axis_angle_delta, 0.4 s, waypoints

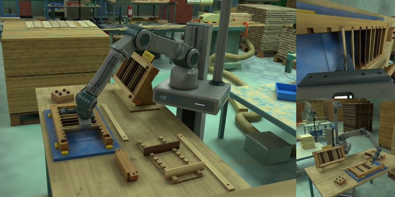R 548 -314 62, -40 -41 -82, -58 -58 58, 6. Base. Camera 1730 534 754, -86 -38 -35, -42 91 4

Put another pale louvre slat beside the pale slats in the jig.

position: -0.6 -0.6 -1.2; rotation: 0.72 0.15 -0.67 0.9; gripper: 0.0
base: 0.0 0.0 0.0
